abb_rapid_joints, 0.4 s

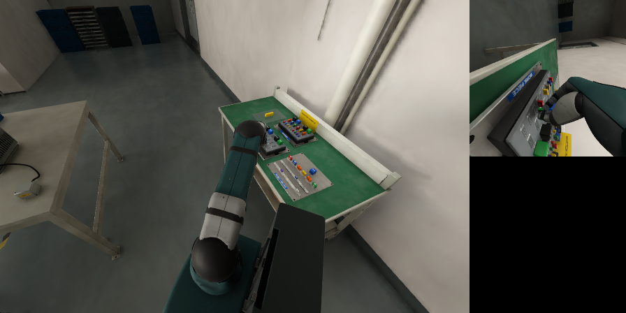R joints 85 63 74 -14 -53, 110 -764 876, -44 -51 -74, 70 -71 7, 0, tips 16 40 125, 16 56 125, 6 45 63. Torso joints 666. Base. Head -68 46. Camera -30 98 1618, 26 -64 -72, -93 -38 0
MoveAbsJ [84.9,63.3,74.1,-14.3,-52.8], vmax, fine, tool0;
g_MoveTo 0.0;
Set_thumb [15.8,39.6,124.5];
Set_index [16.5,55.5,124.9];
Set_middle [6.3,45.0,63.0];
Set_torso [665.5];
Set_base [0.0,0.0,0.0];
Set_head [-67.9,46.1];

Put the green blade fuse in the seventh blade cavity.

MoveAbsJ [84.9,63.8,73.9,-14.6,-53.2], vmax, fine, tool0;
Set_thumb [17.3,47.6,122.1];
Set_index [17.4,48.5,122.7];
Set_middle [6.3,45.1,63.0];
Set_head [-67.7,46.0];
